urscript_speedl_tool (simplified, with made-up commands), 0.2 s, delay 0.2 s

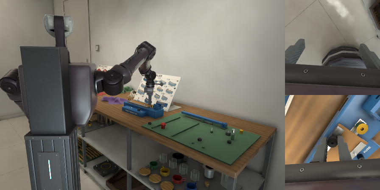R 64 392 1396, 0 100 0, -9 0 -100, 20. L -580 589 1352, 0 100 0, 100 0 6, 110. Base. Camera 1237, 0 23 97, 100 -2 0

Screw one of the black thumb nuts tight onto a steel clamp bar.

right: speedl(in_tool([0.000, 0.000, 0.000, -0.01, 0.01, 1.94]), a=5)
right: rq_move(255)
left: speedl(in_tool([0.000, 0.000, 0.000, 0.00, 0.00, 0.00]), a=5)
left: rq_move(0)
set_base([0.000, 0.000, 0.00])
